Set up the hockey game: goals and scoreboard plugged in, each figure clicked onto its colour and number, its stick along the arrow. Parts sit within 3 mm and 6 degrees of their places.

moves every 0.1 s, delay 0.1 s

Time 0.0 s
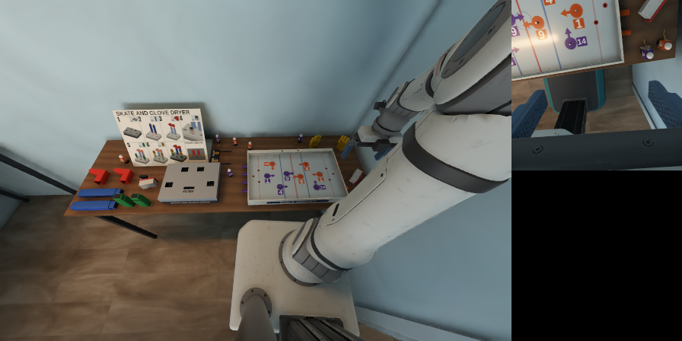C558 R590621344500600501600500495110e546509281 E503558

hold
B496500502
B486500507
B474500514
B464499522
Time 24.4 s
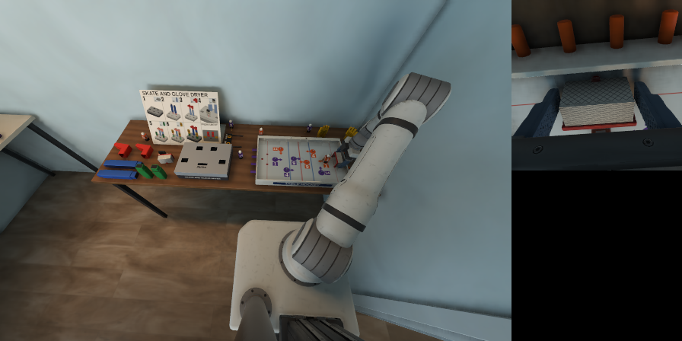C558 R608686387478598501495500400079e587558337 E503558

R503488500
R504480499
R504475499
R507478495499501498500
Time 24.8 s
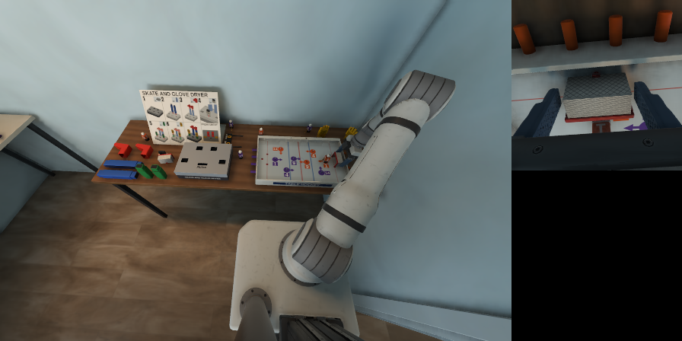C558 R609680387478598502495500400079e586553334 E503558

R512484489499502496500
R521491479499505492465
R532495467499508487500
R541498459497511482500
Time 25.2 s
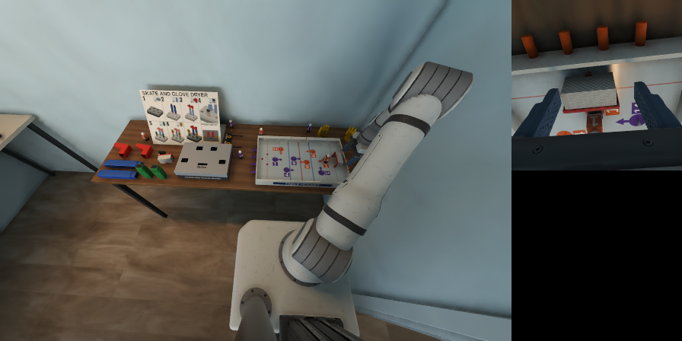C558 R616674381487599501490500401073e586547328 E503558

R546499453496512479500
R545500455496511480500
R539500459496509484500
R530501468497506490500
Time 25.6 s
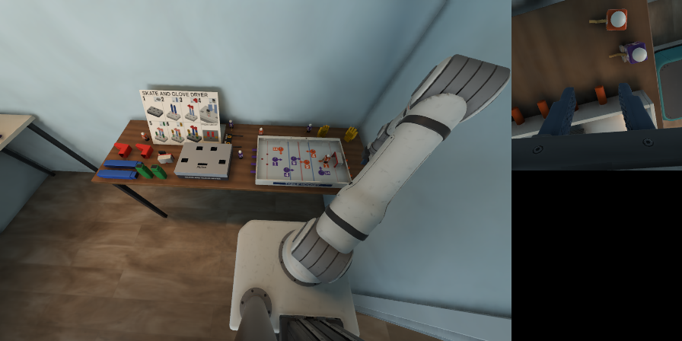C558 R634674362514599497474500403044e588542321 E503558

R521502478498503495500
R512502488
hold
hold
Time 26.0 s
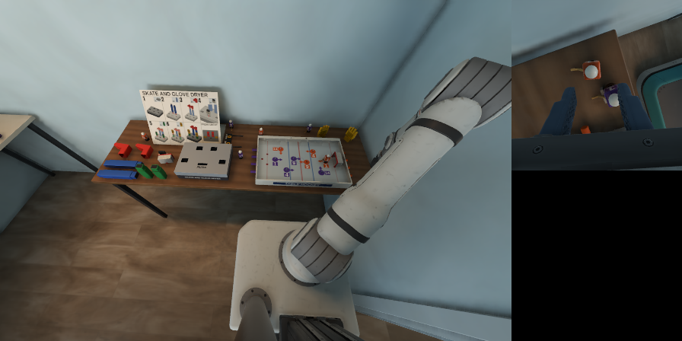C558 R642675354520598494470500405044e591543319 E503558

hold
hold
R503509502
R507518505
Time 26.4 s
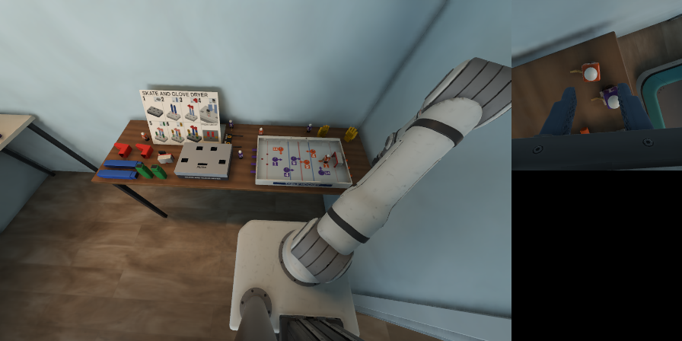C558 R642675354520598494470500405044e592544319 E503558

R509526504
R508528502500500500489
R505524500
R504516500
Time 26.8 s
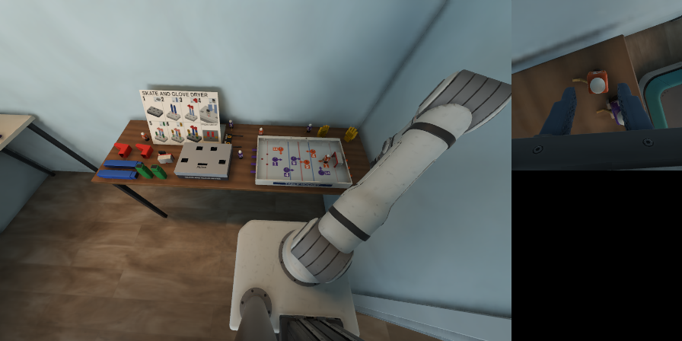C558 R645687356520598494470500405038e597552323 E503558

R502508499
hold
hold
R500499500500500500467
